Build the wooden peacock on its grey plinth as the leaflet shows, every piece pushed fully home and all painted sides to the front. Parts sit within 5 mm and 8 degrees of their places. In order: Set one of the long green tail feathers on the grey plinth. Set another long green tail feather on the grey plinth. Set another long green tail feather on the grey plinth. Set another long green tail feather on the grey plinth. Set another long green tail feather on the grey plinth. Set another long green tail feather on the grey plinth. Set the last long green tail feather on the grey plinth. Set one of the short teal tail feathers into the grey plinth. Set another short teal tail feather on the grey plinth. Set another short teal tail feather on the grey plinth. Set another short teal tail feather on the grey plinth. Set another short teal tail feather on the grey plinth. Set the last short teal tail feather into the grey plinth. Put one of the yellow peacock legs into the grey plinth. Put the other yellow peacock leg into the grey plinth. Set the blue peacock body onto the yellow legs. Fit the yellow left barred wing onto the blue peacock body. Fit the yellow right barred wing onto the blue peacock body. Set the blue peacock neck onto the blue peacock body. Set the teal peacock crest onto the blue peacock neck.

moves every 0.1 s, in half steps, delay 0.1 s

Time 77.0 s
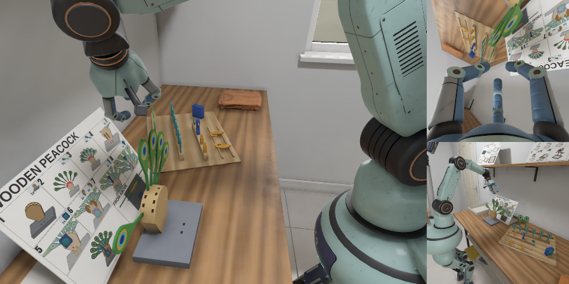C531 R461547382494583556400498492033t500475646i521512646m479512647e549479353

R493492629480490503500
R490508631480490503500
R489520628479490500500
R488536624481490501500
R486548619482492503500
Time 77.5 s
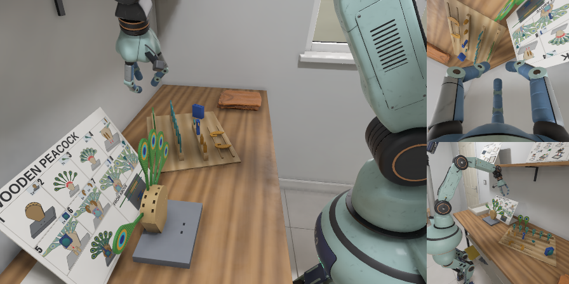C531 R458551416490592538402496483033t500475646i521512646m479512647e547482367

R484558616483492501500
R481566611483492501500
R481574607483492501500
R481582599485492502500
R480600588487492502500
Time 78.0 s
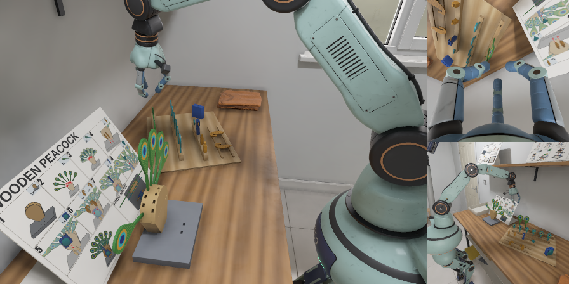C531 R453569445487597522403492477033t500476646i521512646m479512647e535497387

R482612576487494502500
R486598554491496502500
R492574533496498501500
R497536512
R498512501
